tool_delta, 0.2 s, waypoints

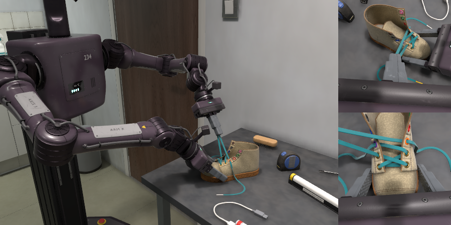R 151 524 828, 73 67 13, 18 0 -98, 80. L 164 420 917, 33 77 -55, -86 0 -51, 0. Base. Camera 547, -1 35 94, 100 3 0

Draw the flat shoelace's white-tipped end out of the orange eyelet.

R500501500500500500490 L485488475500500500500 B500500500
